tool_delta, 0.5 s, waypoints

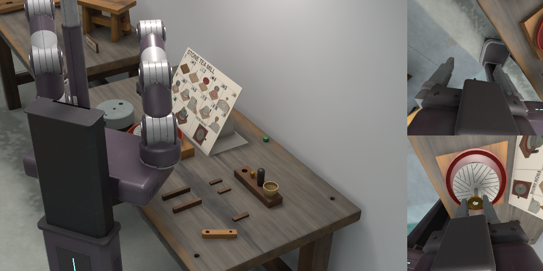R -193 1206 2008, 0 100 1, 85 0 52, 35. L -549 1152 2001, 0 100 0, 93 0 -38, 94. Base. Camera 1395, 0 55 83, 100 0 0

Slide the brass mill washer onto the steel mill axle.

R495502511500500500490 L500500500500500500500 B500500500
